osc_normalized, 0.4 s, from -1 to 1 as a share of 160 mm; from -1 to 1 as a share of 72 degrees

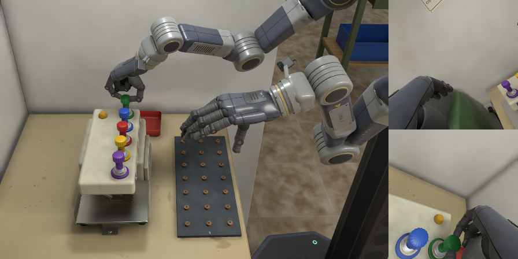R 634 -169 990, 0 0 -100, 90 -43 0, 11, tips 17 28 106, 18 65 108, 6 43 67, -9 40 59, -21 40 54. L 466 191 1138, 47 0 -88, -88 -1 -47, 96, tips 15 12 123, 21 -106 124, 4 -106 125, -13 -107 122, -28 -104 102. Base. Camera 610 819 1661, -13 -78 -62, -99 14 4

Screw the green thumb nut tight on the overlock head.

[-0.005, 0.006, 0.001, -0.003, -0.003, -0.388, 0.76, -0.007, -0.035, 0.011, -0.009, 0.047, 0.017, 0.000, 0.000, -0.002, 0.000, 0.000, 0.000, -0.003, 0.001, 0.006, 0.000, 0.005, -0.001, 0.000, 0.000, 0.000, -1.00, 0.000, 0.000, 0.000, 0.000, 0.000, 0.000, 0.000, 0.000, 0.000, 0.000, 0.000, 0.000, 0.000, 0.000, 0.000, 0.000, 0.000, 0.000]
